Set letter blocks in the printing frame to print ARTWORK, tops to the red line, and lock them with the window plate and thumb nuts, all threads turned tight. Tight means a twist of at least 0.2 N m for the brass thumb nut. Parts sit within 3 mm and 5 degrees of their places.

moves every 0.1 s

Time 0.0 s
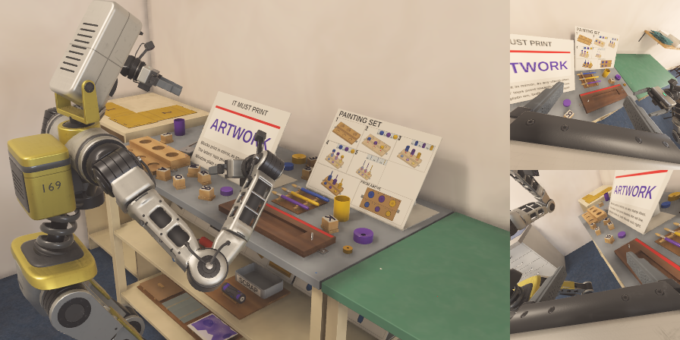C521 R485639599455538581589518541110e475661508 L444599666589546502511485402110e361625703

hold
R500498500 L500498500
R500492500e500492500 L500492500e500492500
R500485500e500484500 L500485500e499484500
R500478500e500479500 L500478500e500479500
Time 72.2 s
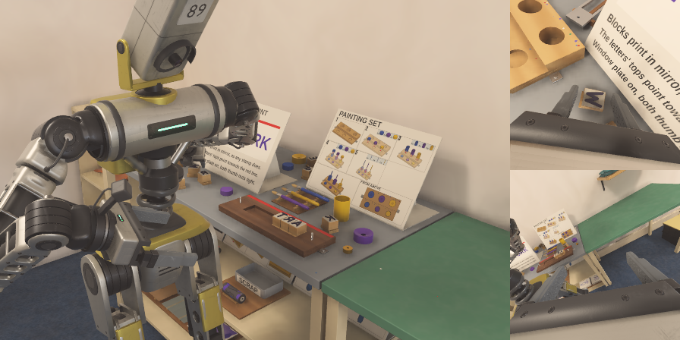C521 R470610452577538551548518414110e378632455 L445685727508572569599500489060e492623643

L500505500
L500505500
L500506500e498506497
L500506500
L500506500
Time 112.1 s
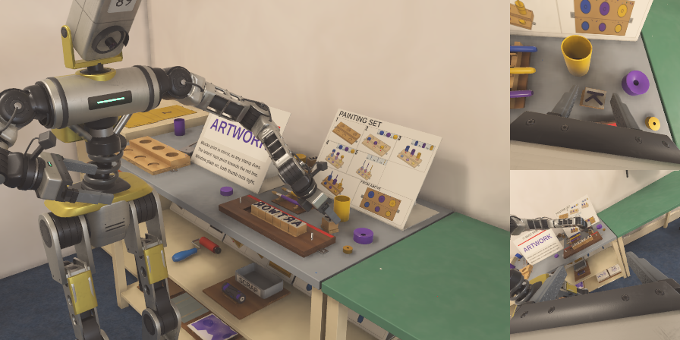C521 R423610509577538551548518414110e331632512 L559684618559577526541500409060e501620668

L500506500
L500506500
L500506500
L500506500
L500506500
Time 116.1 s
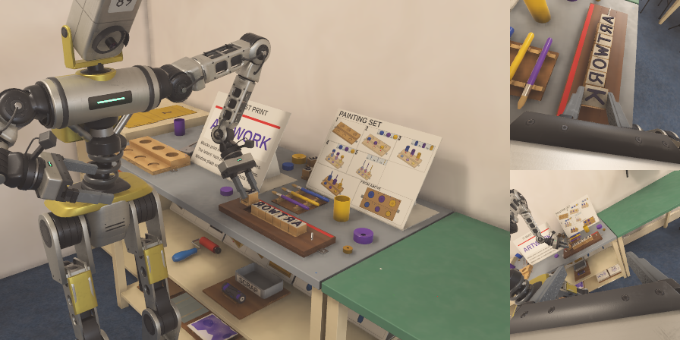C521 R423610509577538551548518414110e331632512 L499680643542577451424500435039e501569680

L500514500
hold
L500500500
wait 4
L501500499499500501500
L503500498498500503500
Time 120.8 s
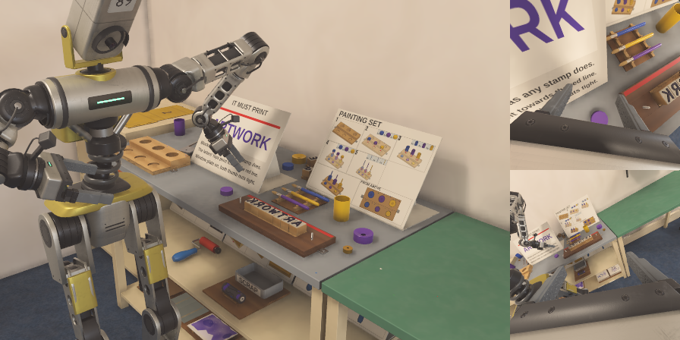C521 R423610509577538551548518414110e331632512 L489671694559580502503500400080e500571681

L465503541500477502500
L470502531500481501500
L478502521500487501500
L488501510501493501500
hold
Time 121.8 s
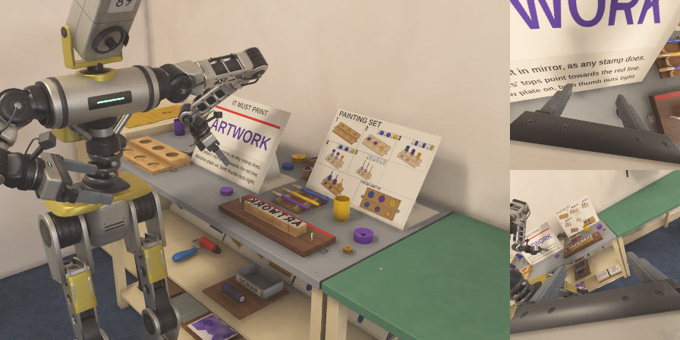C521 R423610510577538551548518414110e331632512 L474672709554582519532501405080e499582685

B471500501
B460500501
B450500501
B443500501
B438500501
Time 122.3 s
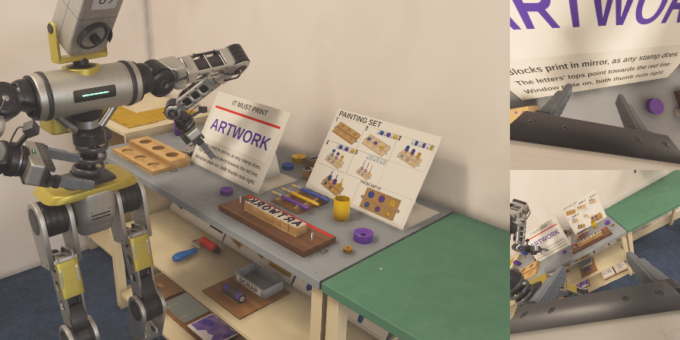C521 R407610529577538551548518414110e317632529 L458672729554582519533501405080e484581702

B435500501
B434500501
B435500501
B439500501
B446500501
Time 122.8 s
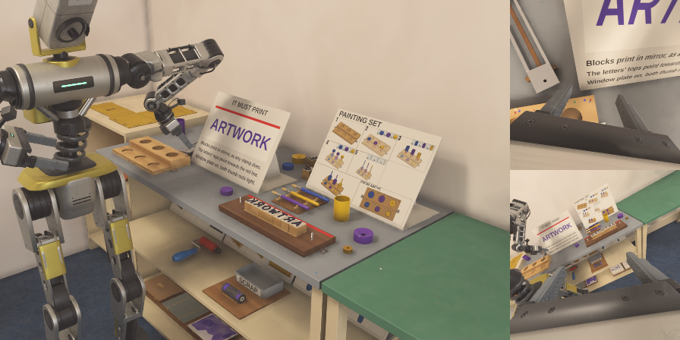C521 R385610556577538552549518414110e295632556 L435672756554582519533500406080e462582729

B454500501
B464500501
B474500501
L500500499500500500500 B486500500
hold
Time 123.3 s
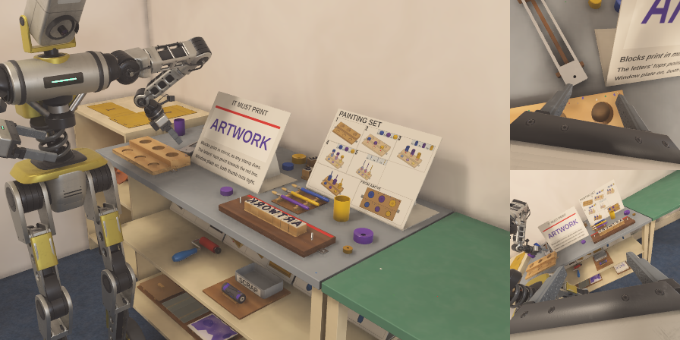C521 R376610568577538552549518415110e284632569 L426672767554582519533500406080e450582743

hold
hold
hold
hold
hold
hold
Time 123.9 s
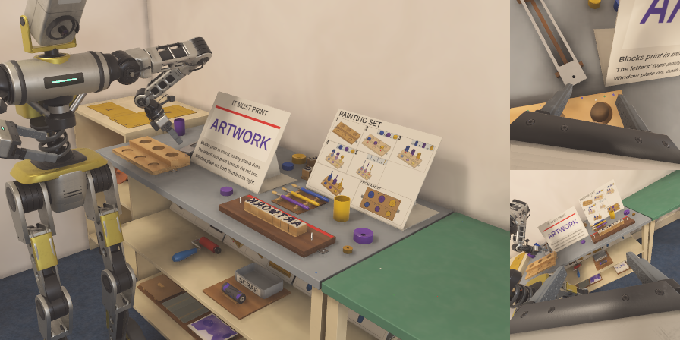C521 R376610567576538552549518415110e284632569 L426672767554582519533500406080e450582743

L503500510500497500500
L507500521500493499500
L513501534501489498500
L517501544501486498500
L520501550501484498500
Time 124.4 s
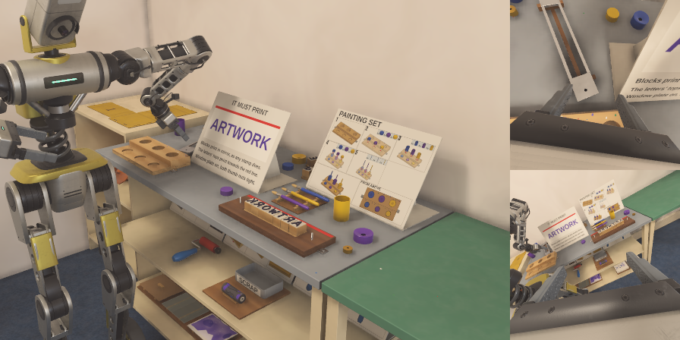C521 R376610567576538552549518415110e284632569 L431673780553580528546500411080e451580743

L521501551502483498500
L522501550502483498500
L524501549502483498500
L525501548502483499500
L526501547502484499500
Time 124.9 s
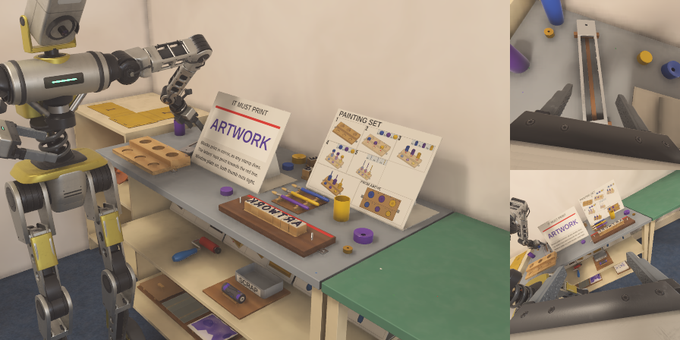C521 R376610567576538552549518415110e284632569 L443673807544578545571500430080e451579742

L527501545502484499500
L526501541502485499500
L521501531502488499500
L514500521502491499500
L507501510
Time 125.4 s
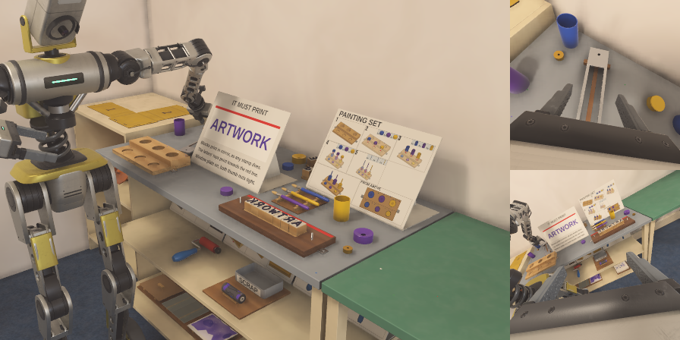C521 R376610567576538552549518415110e284632569 L455674825534575556586500449080e450583743

hold
L500500500
hold
hold
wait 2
L500510500
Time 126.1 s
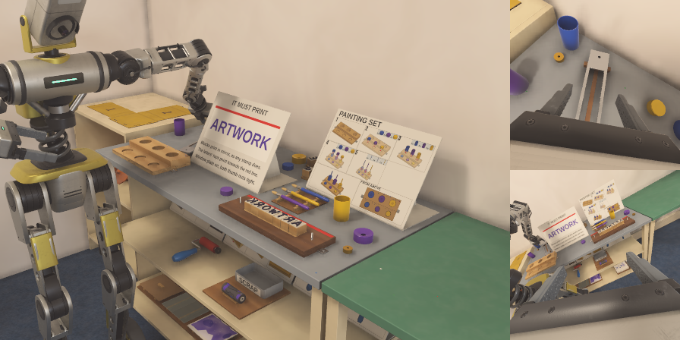C521 R376610567576538552549518415110e284632569 L456674826534575557586500449080e450584743

L500521500
L500527499
L500525499
L500521500
L500517500
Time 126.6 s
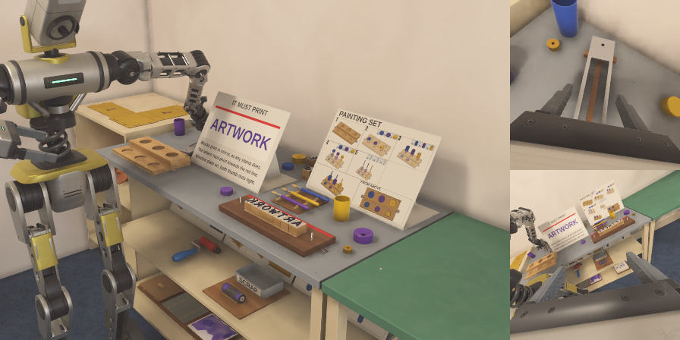C521 R376610567576538552549518415110e284632569 L456686826534575557586500449080e449594745

L500512500
L500508500
hold
hold
hold
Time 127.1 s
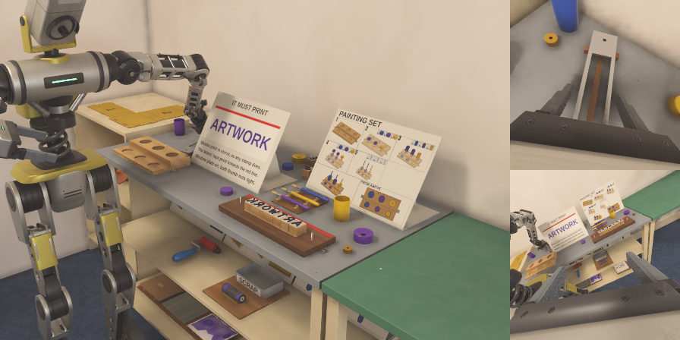C521 R376610567576538552549518415110e284632569 L456689826533575557586500449080e448597745

L500500500500500500460
L500500500500500500460
L500500500500500500460
L500500500500500500490
L500500500500500500490
L500500500500500500490
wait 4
L500490500
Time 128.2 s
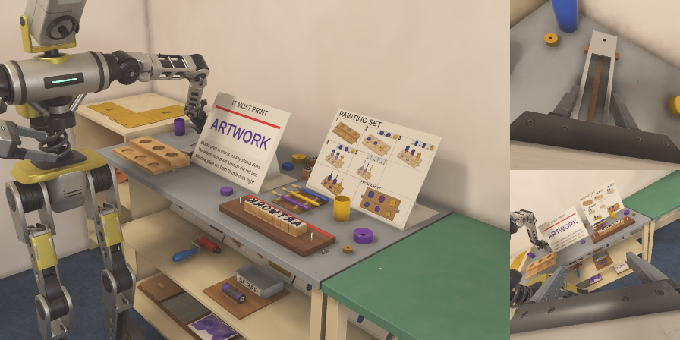C521 R376610567576538552549518415110e284632569 L456689826533575557586500449057e448597745

L500479500
L499465499500499500500
L496458497500497500500
L489463493500493500500
L481475488500488500500
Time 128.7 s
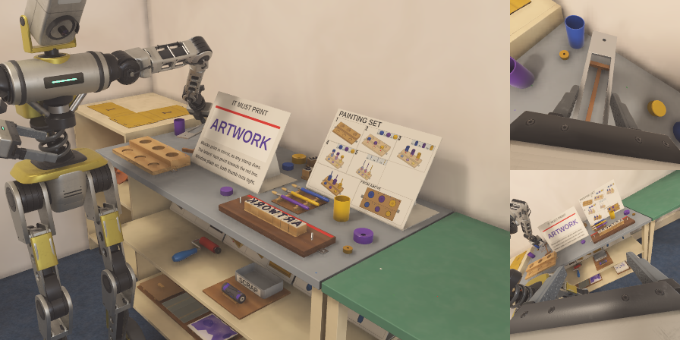C521 R376610567576538552549518415110e284632569 L453672824529575559590500456057e451581743

L473486482500483500500
L468492477500481501500
L464496473499480501500
L463496472499479500500
L463496470500479500500
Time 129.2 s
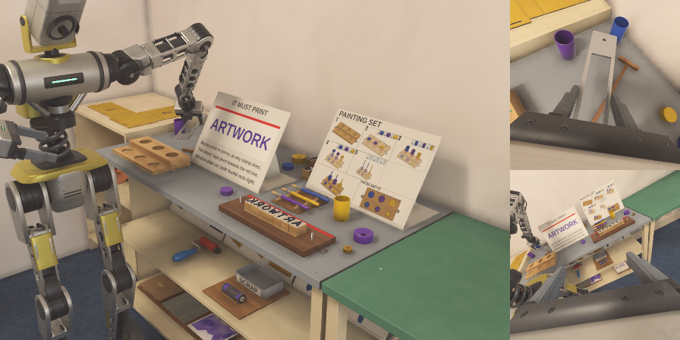C521 R376610567576538552549518415110e284632569 L435668811506575566600500491057e452569738

L463496469500480500500
L463496467500480500500
L463496465500479500500
L463497462500479501500
L463496461499479500500
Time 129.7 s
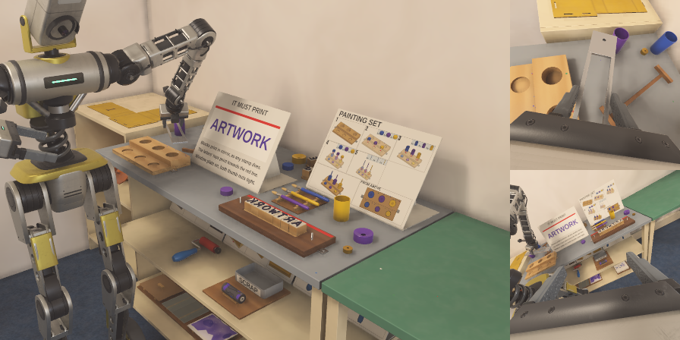C521 R376610567576538552549518415110e284632569 L415666792480575563596500529057e455565732

L464496460499480500500
L467496461500481500500
L474497469500485500500
L482498478500490500500
L491499488500494500500
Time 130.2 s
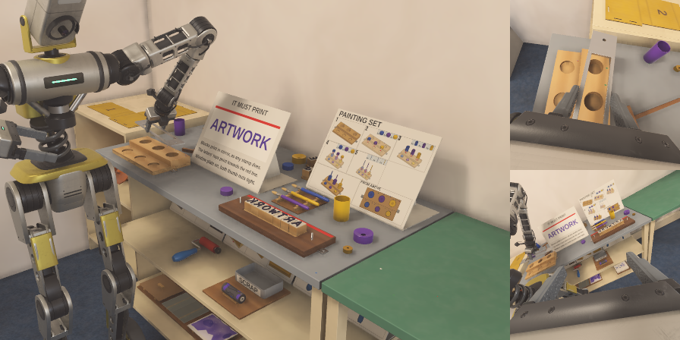C521 R376610567576538552549518415110e284632569 L401665776464575556584500554057e456563729

hold
hold
hold
hold
B501500500
B504500500
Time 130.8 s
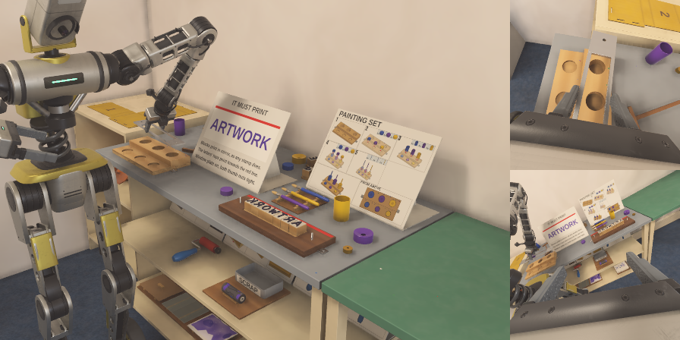C521 R376610567576538552549518415110e284632569 L401664775464575555584500555057e456563728

L500500500 B509500500
B516500500
B522500500
B529500500
B535500499
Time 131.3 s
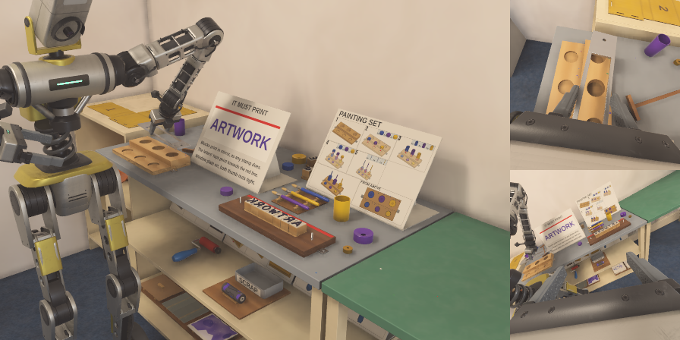C521 R383610559577538552549518415110e290632562 L408665767464575555584500555057e462563721

B541500499
B546500500
B551500500
B555500499
B560500499
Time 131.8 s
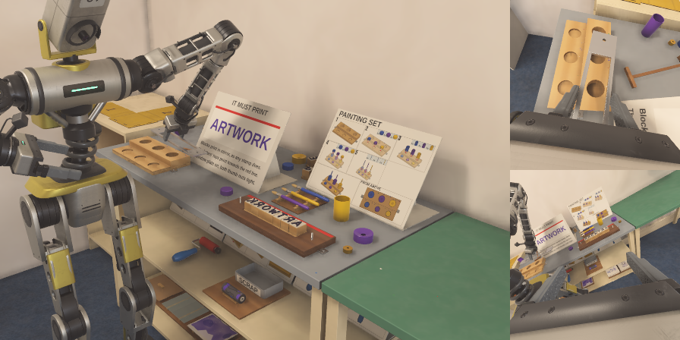C521 R400610538577538551548518414110e306632542 L425665746464575555584500555057e479563702

B564500500
B567500500
B569500499
B571500499
B573500499
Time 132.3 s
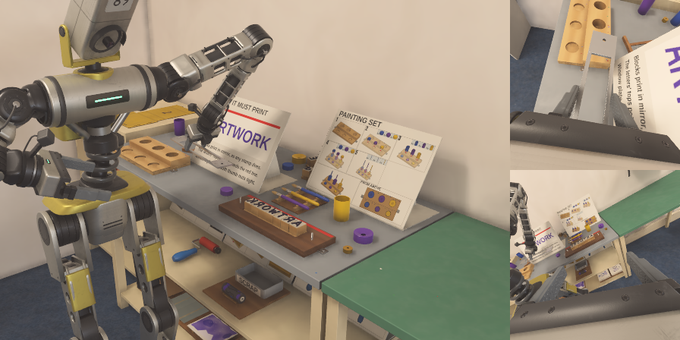C521 R424610510577538551548518414110e329632515 L449665718464575555584500555057e502563674

B574500499
B574500499
B574500500
B573500500
B571500499
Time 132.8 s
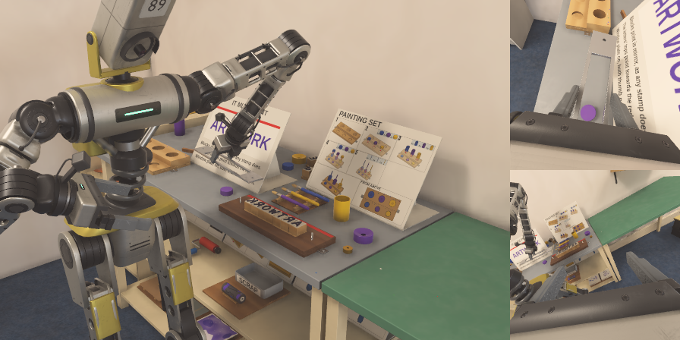C521 R449610479577538551548518414110e355632484 L475665687464575556584500554057e528563643

B569500499
B567500499
B564500500
B560500500
B556500500
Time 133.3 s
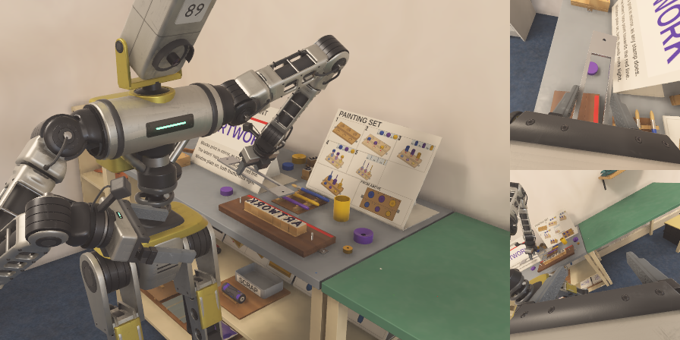C521 R471610452577538551548518414110e377632457 L497664660464575556584500554057e550563615

B551500499
B546500499
B540500499
B535500500
B529500500
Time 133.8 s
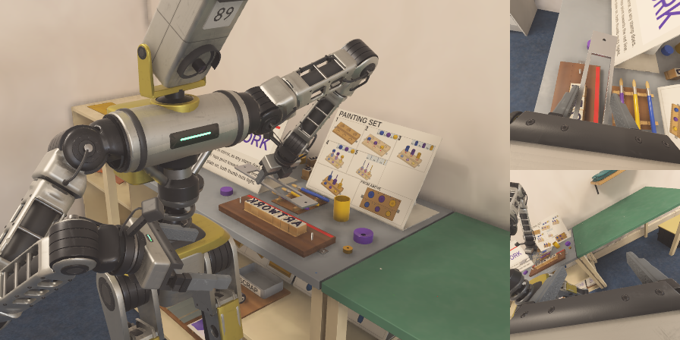C521 R484610436577538551548518414110e392632439 L511664644464575556584500554057e566563597

B523500500
B516500500
B509500500
hold
hold
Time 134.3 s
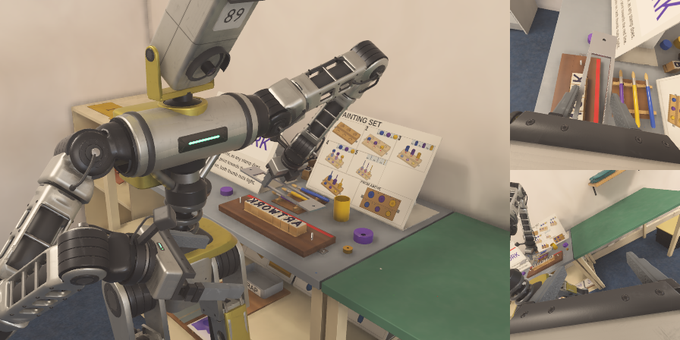C521 R488610431577538551548518414110e397632433 L515665638464575556584500554057e571563591

hold
hold
hold
L496501495500498500500
L493503490500495500500
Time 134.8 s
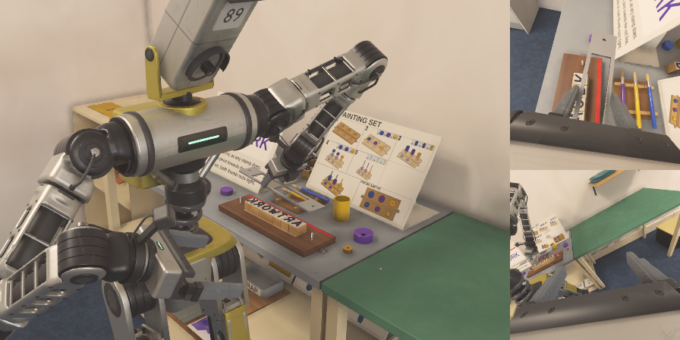C521 R488610431577538551548518414110e397632433 L514665637463575555583500556057e570563591

L490506485500493500500
L489509483499493500500
L491518486499494499500
L495526491
L498526496
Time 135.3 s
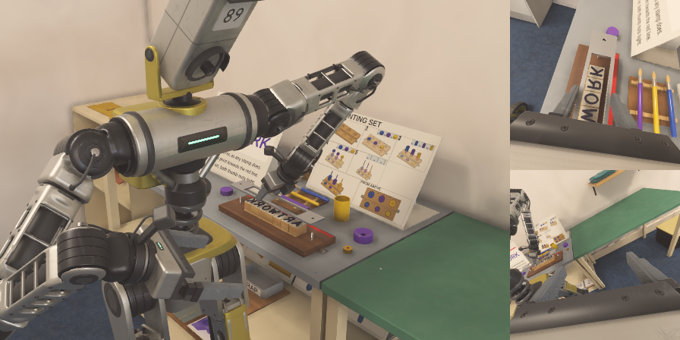C521 R488610431577538551548518414110e397632433 L510673631459575551577500563057e570570595

L499520498
L500511499500500500500
hold
hold
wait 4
L501501500
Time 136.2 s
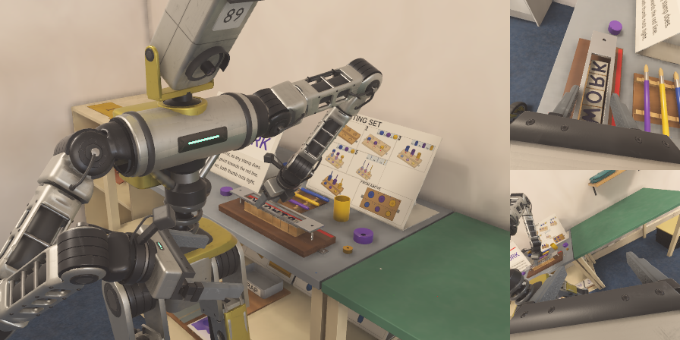C521 R488610431577538551548518414110e397632433 L510678631458575551577500563057e570575598

L501503500
L500505500
L500505500500499500500
L501505500
L500504500500500500500
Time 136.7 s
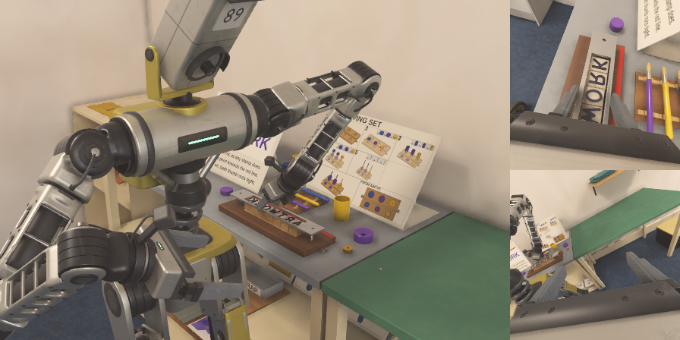C521 R488610431577538551548518414110e397632433 L510681631458575550577500564057e569577599

L500503500
L500503500
L501504500
L500505500
L500506500
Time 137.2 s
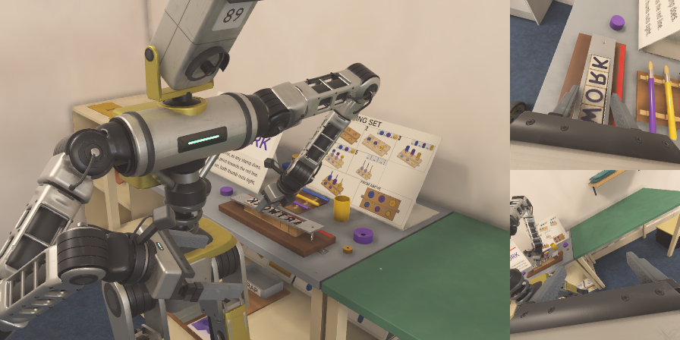C521 R488610431577538551548518414110e397632433 L510683631458575550577500564058e569578600

L501506500
L501507499
L501508499
L501500500
L500498500
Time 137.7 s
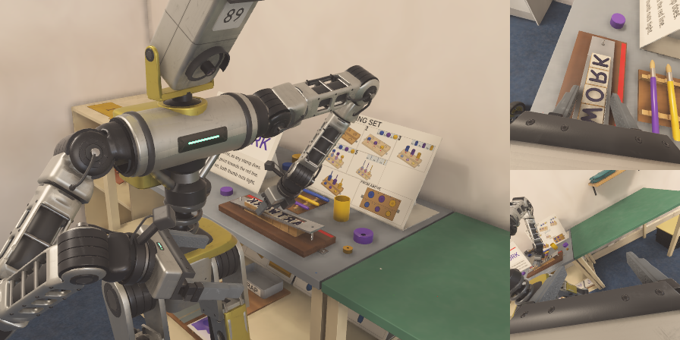C521 R488610431577538551548518414110e396632433 L510684631458575551577500564057e569580600

hold
hold
hold
hold
hold
L500498500
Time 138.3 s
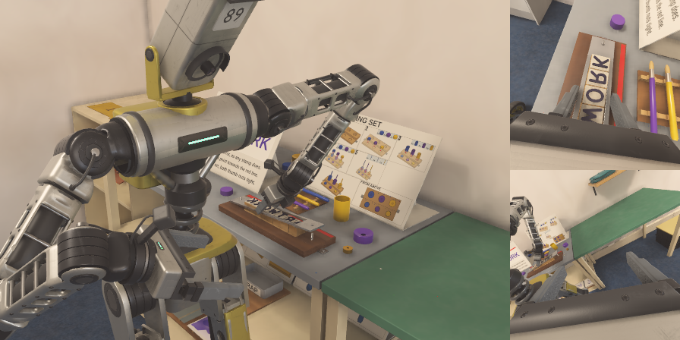C521 R488610431577538551548518414110e397632433 L510683631458575551577500564057e569579600

L501496500
L501494500502500502500
L500493500503500503500
L500493499503500503500
L500493500503500502500
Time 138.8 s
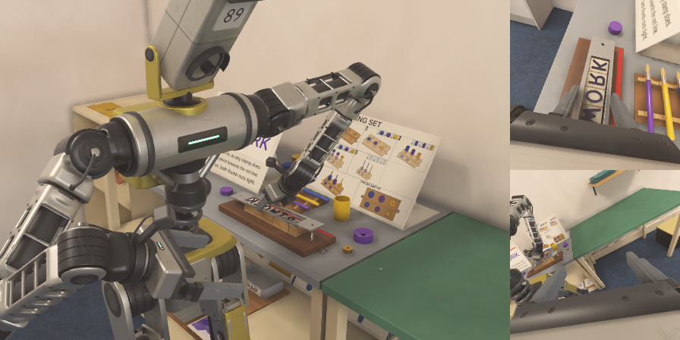C521 R488610431577538551548518414110e397632433 L510680631455572553577500564057e570578599

L500493500503500502500
L499493500503500503500
L499496500503500503500
L500501500
L500504500
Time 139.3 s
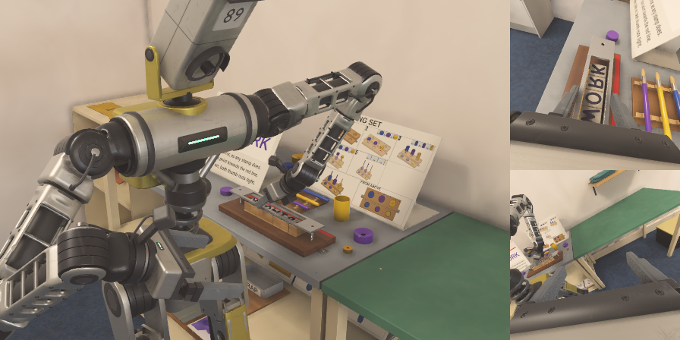C521 R488610431577538551548518414110e397632433 L510678631453567557577500564057e570577598

L500506499
L500506499
L500506500
L500505500
L501503500
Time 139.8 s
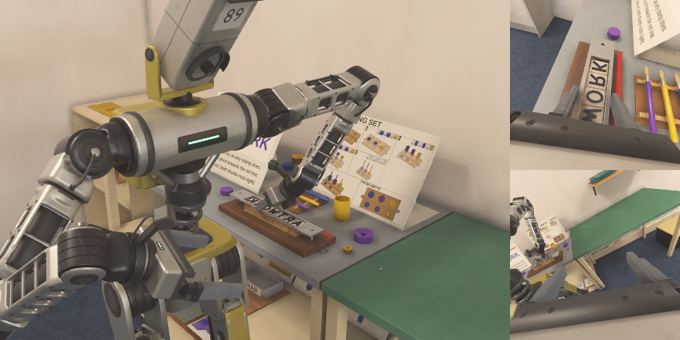C521 R488610431577538551548518414110e397632433 L510681631452567557577500564057e569580600

L501503500
L501505500
L500505500
L500504500
L499504500
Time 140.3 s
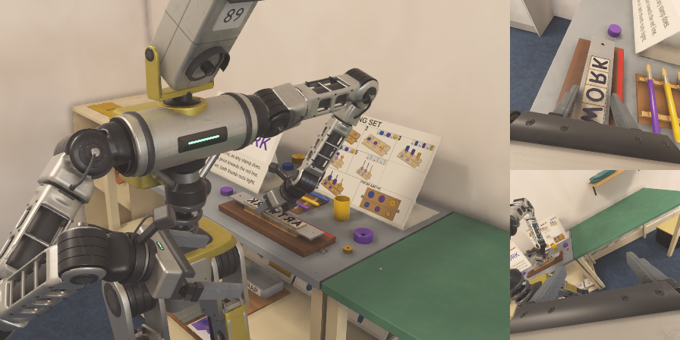C521 R488610431577538551548518414110e397632433 L510683631453568556577500564057e568582601

L500505500
L500506500
L500506500
L500505499
L500504499
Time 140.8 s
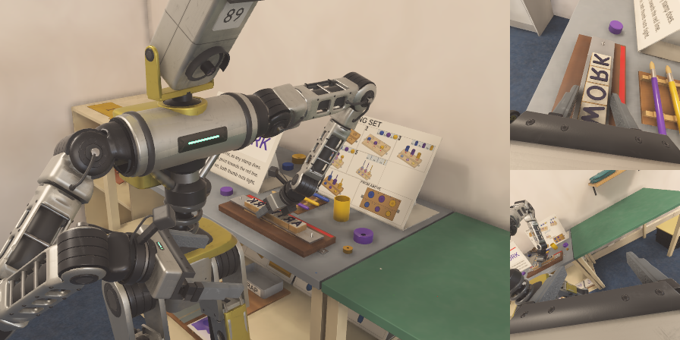C521 R488610431577538551548518414110e397632433 L510687631453567557577500564057e568585602

L500503500
L500502500
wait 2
L500500500
hold
L500500500500500500500
hold
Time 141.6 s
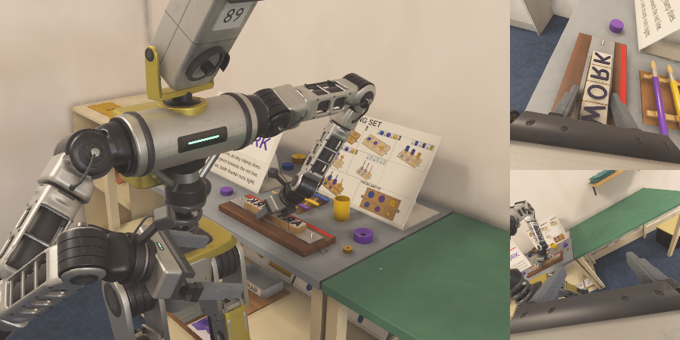C521 R488610431577538551548518414110e397632433 L510687631453568557577500564057e567585603

L500500500500500500515
hold
hold
hold
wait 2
L500491500
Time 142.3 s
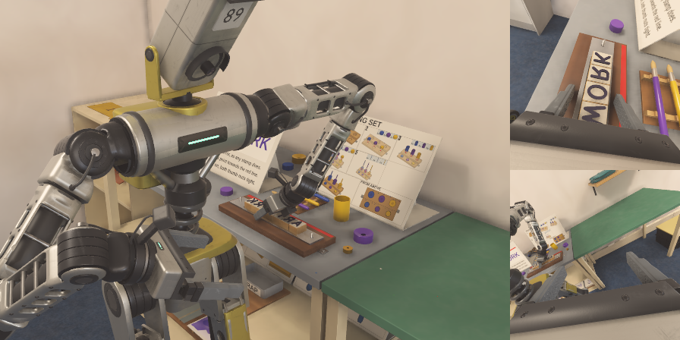C521 R488610431577538551548518414110e397632433 L510687631453568557577500564072e567585603

L501480500500501500500
L503469500500502500500
L508463499500504501476
L522471496501510501500
L535485492503517502500
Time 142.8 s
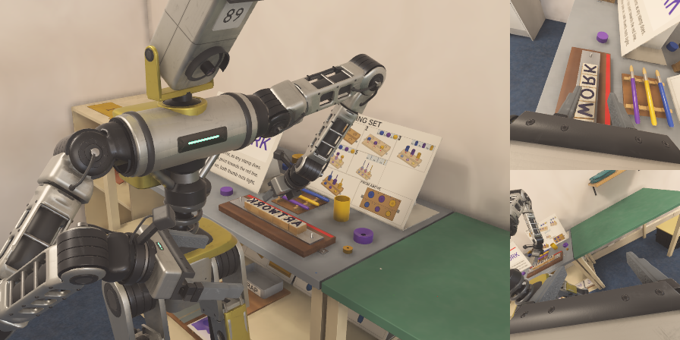C521 R488610431577538551548518414110e397632433 L517672629459567562584500555048e571572595

L545498486504523502500
L550504482504526502500
L550506477504526502500
L548507473504526501500
L543507471502521500500
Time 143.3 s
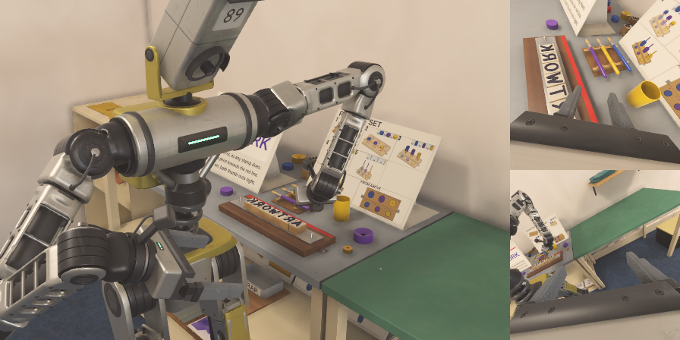C521 R488610431577538551548518414110e397632433 L542674618490561579599501512048e571575596

L538506469498515499500
L533505467493508499500
L529505464490502499500
L527504461488498499500
L525504458488497499500
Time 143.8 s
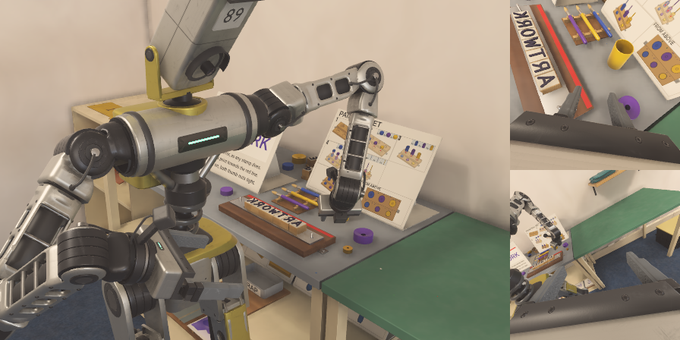C521 R488610431577538551548518414110e397632433 L559676599497572569600500504048e570575597

L523506457489497499500
L518509460490498500500
L512512473493499500500
L506513486496499499500
L502509494
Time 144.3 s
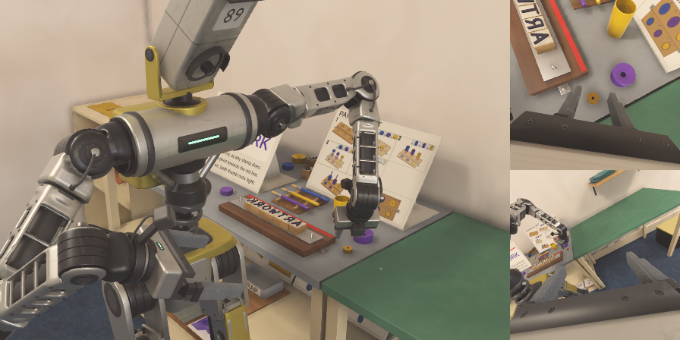C521 R488610431577538551548518414110e397632433 L566681584495580559600500508048e569584600

hold
hold
hold
hold
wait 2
L500507500
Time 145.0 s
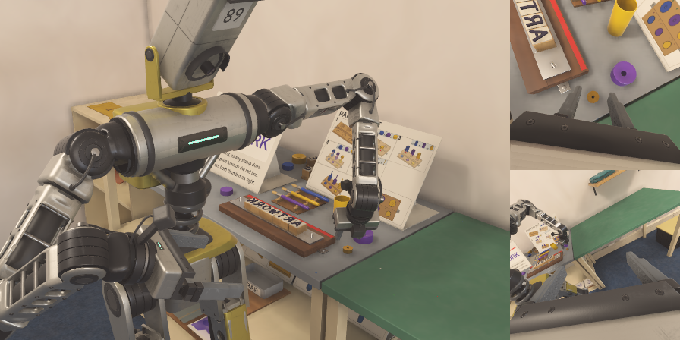C521 R488610431577538551548518414110e397632433 L566682583496580559600500508048e569585601

L500514500
L500517501500500501500
L501517501
L501515500
L500511499
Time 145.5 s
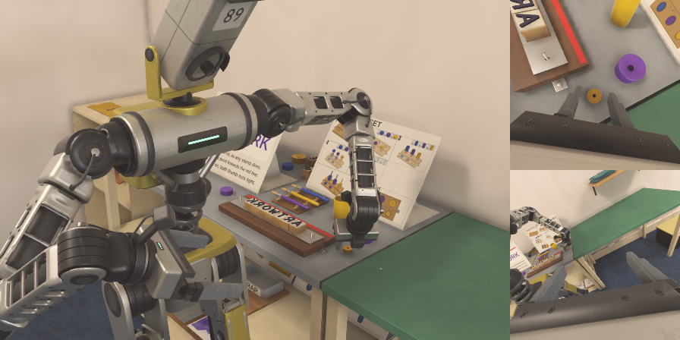C521 R488610431577538551548518414110e397632433 L566690584495580559600501508048e566595603

L500507500
L500505500
hold
hold
hold
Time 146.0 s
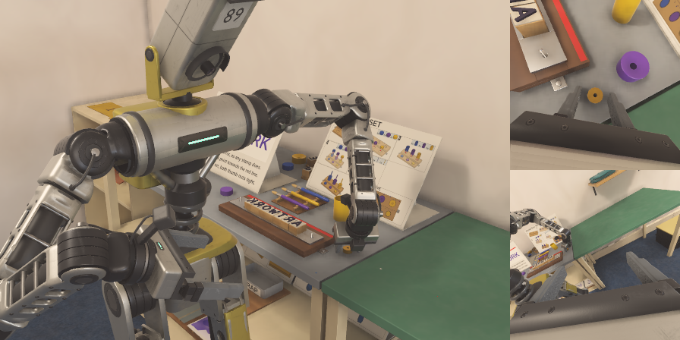C521 R488610431577538551548518414110e397632433 L566692584495580559600501508048e565598603

L500500500500500500460
L500500500500500500460
L500500500500500500469
hold
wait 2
L500491500
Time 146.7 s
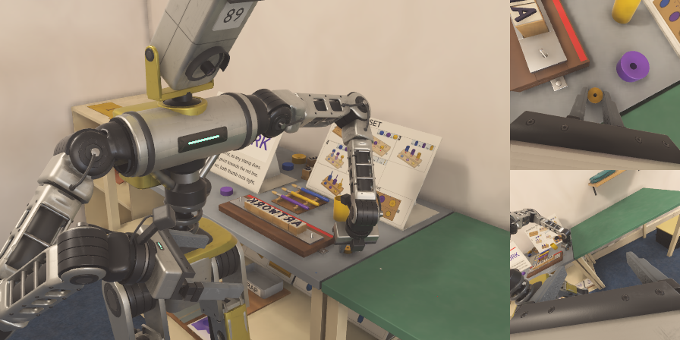C521 R488610431577538551548518414110e397632433 L566692584495580559600501508026e565598603

L500480500
L499470501501499500500
L495465504501496500500
L486472509500489500500
L477481514500482500500
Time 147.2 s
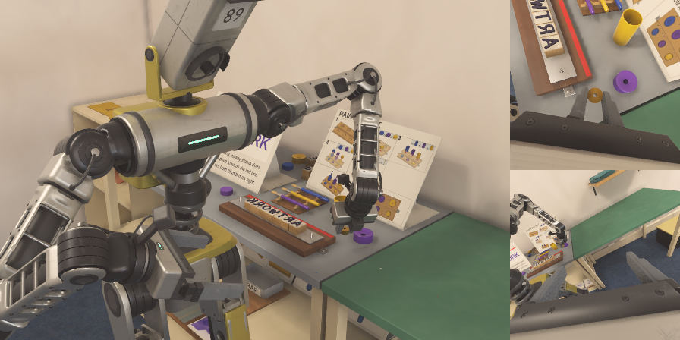C521 R488610431577538551548518414110e397632433 L563678585491580559599500515026e570578598

L468484517500476500500
L463481516500473500500
L463481512500473500500
L466486508501476500500
L476504505501483500500
